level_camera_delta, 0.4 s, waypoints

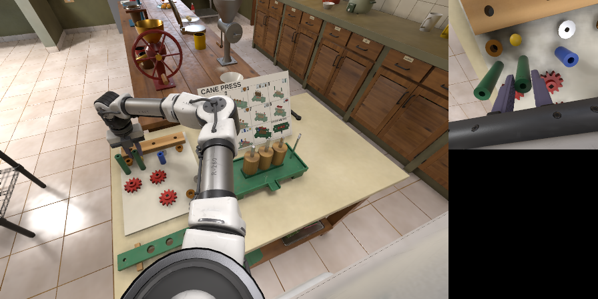R -344 573 484, -1 100 0, 93 1 38, 26. Base. Head -22 49. Camera 681, 0 75 66, 100 0 0

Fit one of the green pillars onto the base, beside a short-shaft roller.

R502483500500500500474
